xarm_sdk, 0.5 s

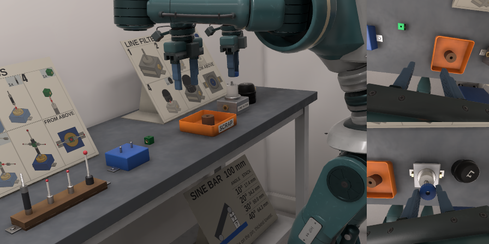R 457 -64 136, 0 0 -100, 39 -92 0, 34. L 400 202 160, 0 0 -100, 5 -100 0, 55. Base. Camera -503 1033 428, 71 -64 -30, -68 -73 -8
right.set_servo_cartesian([457.3, -64.3, 136.2, -179.7, 0.0, 23.1])
right.set_gripper_position(261)
left.set_servo_cartesian([400.1, 201.5, 159.6, -179.9, 0.0, 3.0])
left.set_gripper_position(422)
base.move(0.0, 0.0, 0.0)

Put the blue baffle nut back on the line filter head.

right.set_servo_cartesian([461.5, -59.4, 133.9, -179.7, -0.4, 23.2])
right.set_gripper_position(150)
left.set_servo_cartesian([399.9, 201.3, 159.7, -179.9, 0.0, 3.0])
base.move(-0.2, 0.1, 0.0)
